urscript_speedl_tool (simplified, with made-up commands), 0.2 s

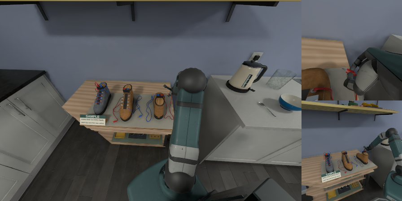R 174 622 732, -33 90 29, 62 -3 78, 1, tips 18 33 106, 19 54 108, 6 45 63. Base. Head -25 44. Camera 682, 0 69 73, 100 0 0

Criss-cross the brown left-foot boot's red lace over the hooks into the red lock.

speedl(in_tool([0.037, 0.000, -0.078, 0.00, 0.00, 0.00]), a=5)
rq_move(255)
set_thumb([0.000, 0.000, 0.000])
set_index([0.000, 0.000, 0.000])
set_middle([0.000, 0.000, 0.000])
set_base([0.000, 0.000, 0.00])
set_head([0.00, 0.00])
